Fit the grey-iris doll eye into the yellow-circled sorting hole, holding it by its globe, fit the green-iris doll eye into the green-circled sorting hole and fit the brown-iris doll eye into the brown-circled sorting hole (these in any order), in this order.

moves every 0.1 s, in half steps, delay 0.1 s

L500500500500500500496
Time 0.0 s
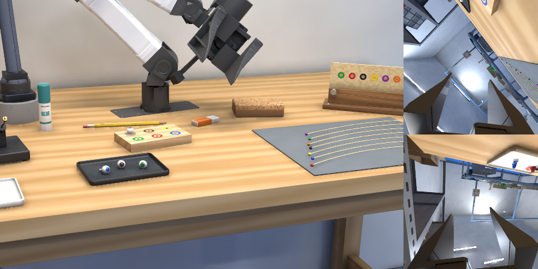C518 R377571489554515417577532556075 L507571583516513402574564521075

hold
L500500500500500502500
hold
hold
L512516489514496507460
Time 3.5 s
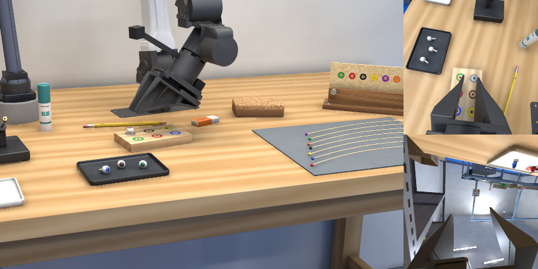C518 R377571489554515417577532556075 L466588565448580469454505588027

hold
hold
L502502500
L502506500502500500500
L501522504504496501500
L501536506507492503500
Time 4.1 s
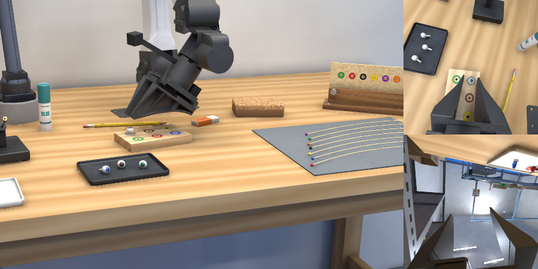C518 R377571489554515417577532556075 L465590565447580472453500588027

L501542506
L500536502502496502500
L500522502
hold
hold
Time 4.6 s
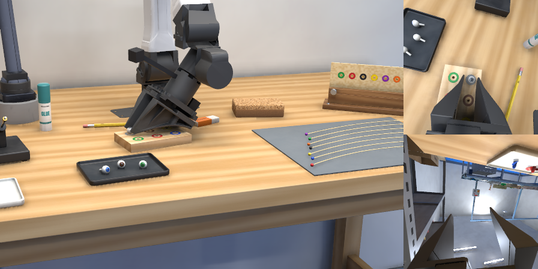C518 R377571489554515417577532556075 L465598566447580472449497586027

hold
L498500500
L496498501
L496498501500500500500
hold
hold
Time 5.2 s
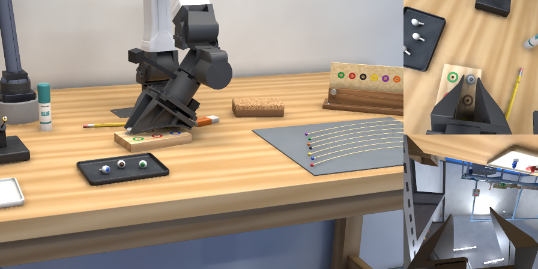C518 R377571489554515417577532556075 L464598566447580472449496586027

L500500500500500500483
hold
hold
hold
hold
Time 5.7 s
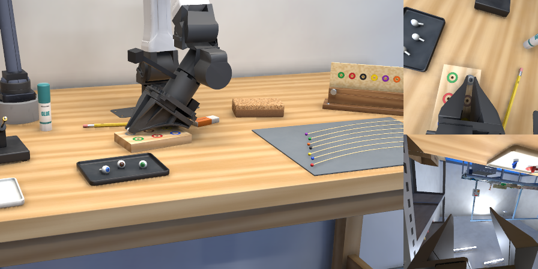C518 R377571489554515417577532556075 L464598566446580472450496586013

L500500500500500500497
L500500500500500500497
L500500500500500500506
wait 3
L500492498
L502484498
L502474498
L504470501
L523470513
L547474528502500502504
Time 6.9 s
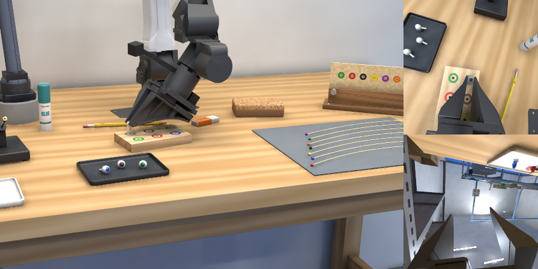C518 R377571489554515417577532556075 L465594566446580472449496586014

L573480543
L585490551503500503500
L566508541
L540524524
L517520511
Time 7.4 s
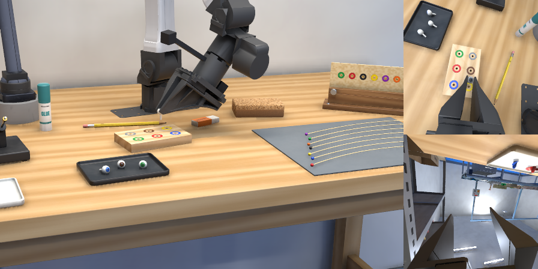C518 R377571489554515417577532556075 L480591575446580473449494586013

L507512505500500500506
hold
hold
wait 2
L498506502
L497510505
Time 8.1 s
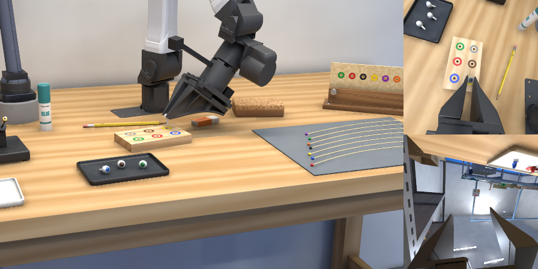C518 R377571489554515417577532556075 L482593576445579473449494586013

hold
hold
L500502502
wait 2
L500504502
L503504503
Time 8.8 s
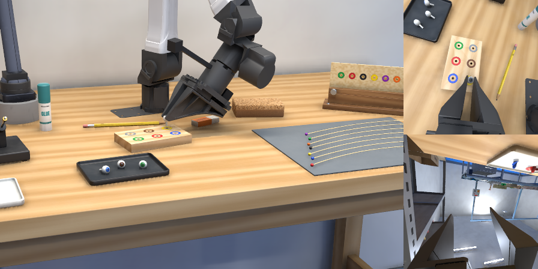C518 R377571489554515417577532556075 L481594577445579473449494586013

L502506502
L500508502
L500508502
L500506502
hold
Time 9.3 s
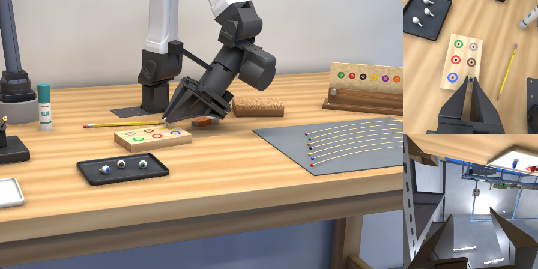C518 R377571489554515417577532556075 L482596577445579473449494586013

hold
hold
L500508502
L500512502
L500512502
L500510500
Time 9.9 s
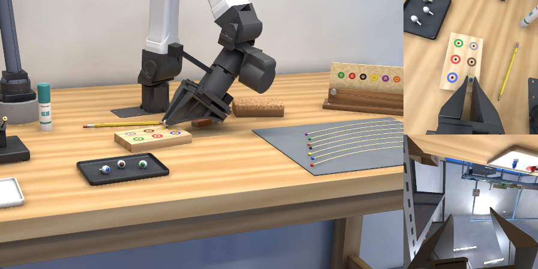C518 R377571489554515417577532556075 L482597577445579473449494586013

L500508500
hold
hold
L500502502502500500511
hold
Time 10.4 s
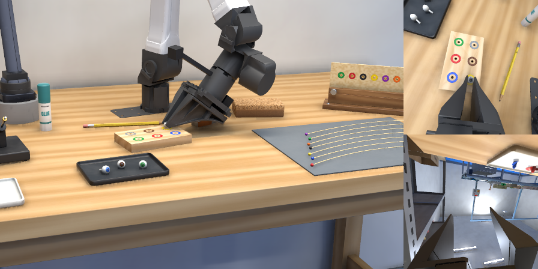C518 R377571489554515417577532556075 L481598577445579473449494586015

hold
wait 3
L497482497500506498500
L494466491499512494500
L492470481498522490500
L492486473495530489500
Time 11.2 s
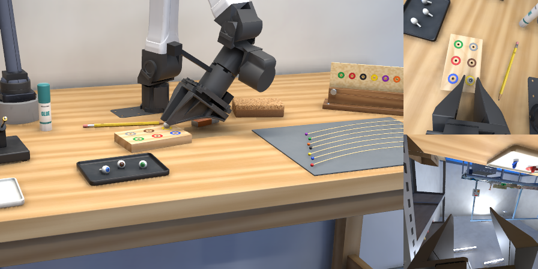C518 R377571489554515417577532556075 L481595576445580475452495588024

L495494466495536485500
L494498464495538485500
L494500462494538483500
L492500465495538485500
L492498463495538485500
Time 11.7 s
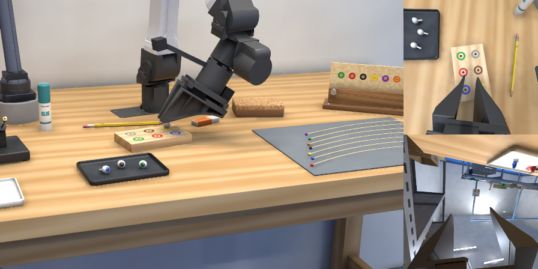C518 R377571489554515417577532556075 L479593568449585486478503597024

L494498462495538485500
L494500462494538483500
L494500462494538483503
L494500462494538483500
L494500462495538485500
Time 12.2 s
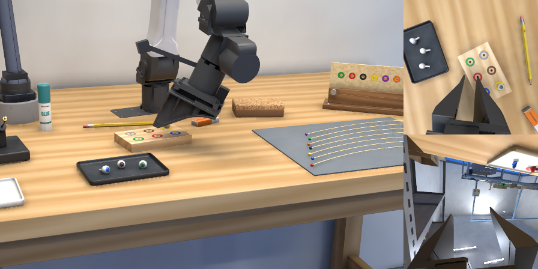C518 R377571489554515417577532556075 L478593559458591496510509599027

L494502464495538485500
L494504464495538485500
L494504464494538483500
L494504462494538483500
L494504462494538483500
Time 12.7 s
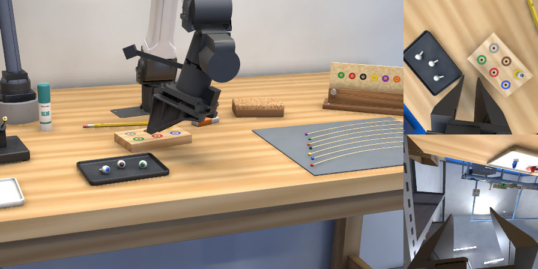C518 R377571489554515417577532556075 L476593550470595502541511591027

L493506461495538485500
L494506462495538485500
L493506461494538483500
L493506461494536483500
L495506460497538484500
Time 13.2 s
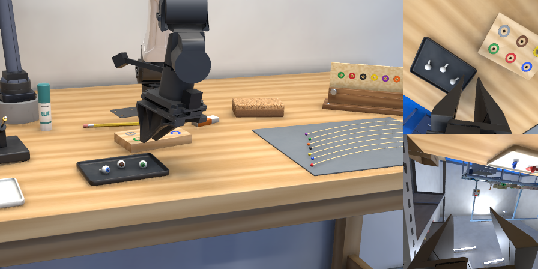C518 R377571489554515417577532556075 L475594541484599504568508573027

L494506462497538484500
L494506464495536485500
L495514466495530487500
L496520472495524489500
L499516484499516494500
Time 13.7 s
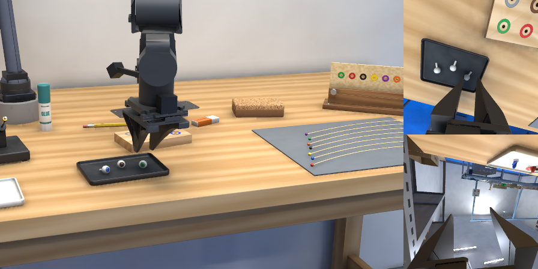C518 R377571489554515417577532556075 L473596532498600502586501551027

hold
L500502498500502498500
hold
hold
L503506497
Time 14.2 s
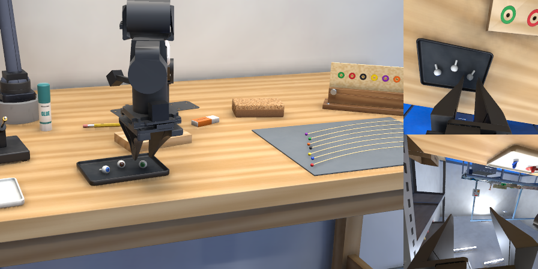C518 R377571489554515417577532556075 L473598530501600501589498545027

L505512495
L503518495500500500500
L504520499
hold
hold
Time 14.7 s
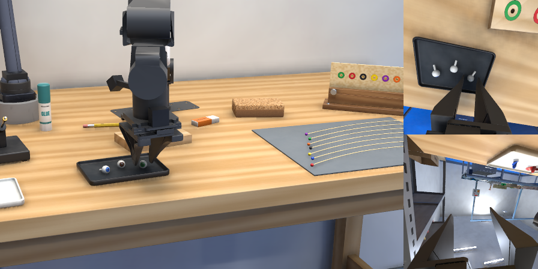C518 R377571489554515417577532556075 L474601529501600501589499545027

hold
L500504500500500500483
hold
hold
hold
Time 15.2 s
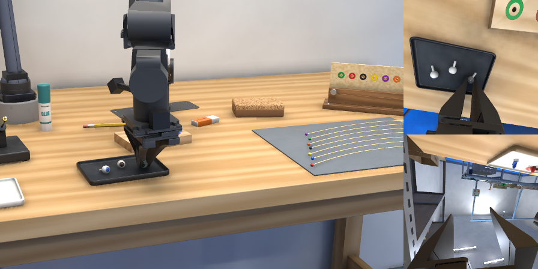C518 R377571489554515417577532556075 L474601529501600501589499545013

hold
L502500500500500500497
L502500500500500500497
L500502500500500500497
L500502500500500500506
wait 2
L500492502
L500484502498504500500
L500486502498524500500
L500492502498550500500
L500496502500578500500
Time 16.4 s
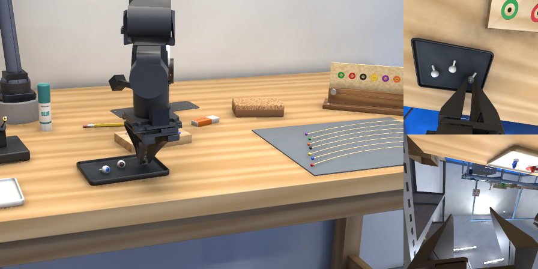C518 R377571489554515417577532556075 L474600529501600500592499540013

L500498500500600500500
L500500498500610502500
L500500498502612502500
L500500500502612500500
L500500500500612500500
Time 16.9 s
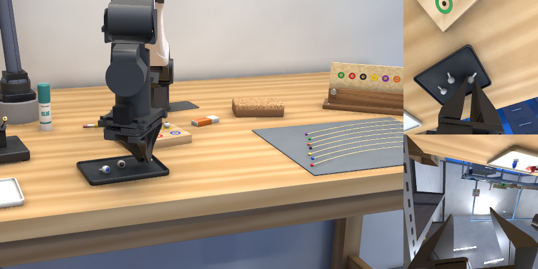C518 R377571489554515417577532556075 L474599529500600500594500465013

L500500500500612500500
L500500498500608500500
L500500498500596500500
L498500500500578500500
L498498500500546500500
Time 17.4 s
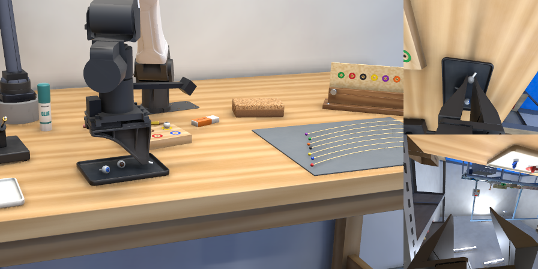C518 R377571489554515417577532556075 L474599529501600500532500405013

L500498500500520500500
hold
hold
L500506498
L497514497500502500500
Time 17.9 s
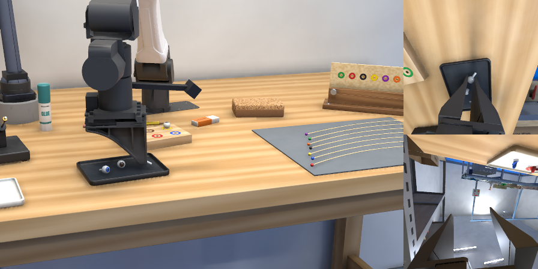C518 R377571489554515417577532556075 L474599529501600500512500401013

hold
hold
L500502500
hold
L500502500500500500513
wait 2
